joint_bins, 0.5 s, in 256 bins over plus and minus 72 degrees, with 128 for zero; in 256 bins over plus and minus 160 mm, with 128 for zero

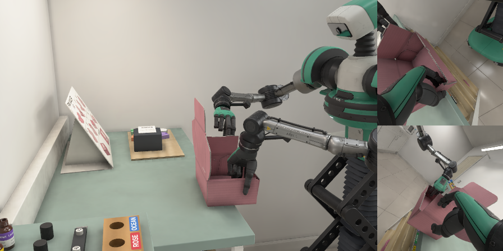R joints 36 56 -33 107 110 -55 -64, 469 -122 985, 22 41 -89, 9 90 43, 52, tips 16 17 124, 23 84 126, 7 86 125, -10 40 64, -21 39 57. L joints 62 40 -62 95 75 -80 -54, 501 129 905, 21 30 -93, 10 94 33, 5, tips 17 -38 123, 25 -58 125, 7 -58 122, -10 -43 56, -21 -41 51. Torso joints 287. Base. Camera 897 1092 1377, -22 -94 -25, -97 23 -1

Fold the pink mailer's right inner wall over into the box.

134 117 117 123 113 131 135 176 127 116 129 129 133 128 128 131 129 128 128 131 128 128 130 128 128 128 128 128 128 128 0 128 128 128 128 128 128 128 129 127 128 128 128 128 128 128 128 128 128 128
